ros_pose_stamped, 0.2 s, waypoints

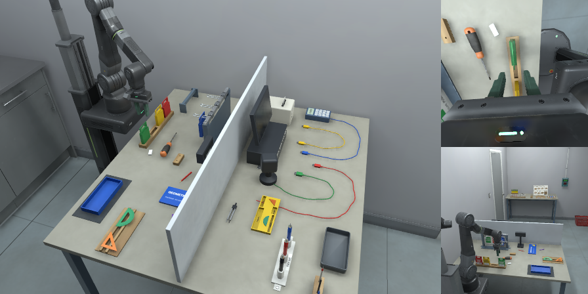R 355 -180 175, 0 0 -100, -100 -2 0, 36. Base. Camera 1281 -1401 1162, -30 71 -64, 93 36 -4
pose: {position: {x: 0.3553, y: -0.1798, z: 0.1749}, orientation: {x: -0.714, y: 0.700, z: 0.001, w: 0.001}}
gripper: {position: 0.0363}
base: {forward: 0.0000, left: 0.0000, turn_left: 0.000}

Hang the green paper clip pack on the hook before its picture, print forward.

pose: {position: {x: 0.3549, y: -0.1798, z: 0.1463}, orientation: {x: -0.713, y: 0.701, z: 0.001, w: -0.002}}
base: {forward: 0.0002, left: 0.0005, turn_left: 0.000}
